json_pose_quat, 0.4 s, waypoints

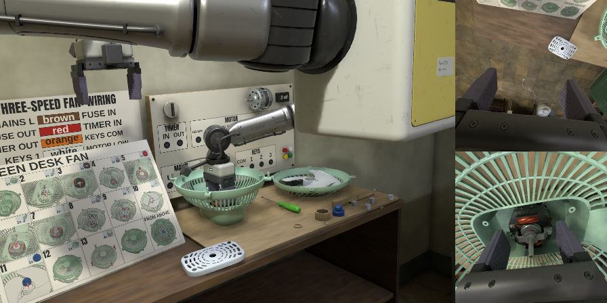R 552 -45 78, 0 0 -100, 100 -8 0, 70. L 416 306 402, 0 0 -100, 0 -100 0, 94. Base. Camera -314 591 431, 77 -60 -20, -62 -78 -6
{"right": {"position": [0.552, -0.045, 0.078], "rotation": [0.000, -0.733, -0.680, 0.001], "gripper": 0.070}, "left": {"position": [0.416, 0.306, 0.402], "rotation": [0.000, -1.000, 0.000, 0.000], "gripper": 0.094}, "base": [0.000, 0.000, 0.000]}

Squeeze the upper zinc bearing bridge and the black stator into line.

{"right": {"position": [0.553, -0.045, 0.127], "rotation": [0.001, -0.733, -0.680, 0.002]}}
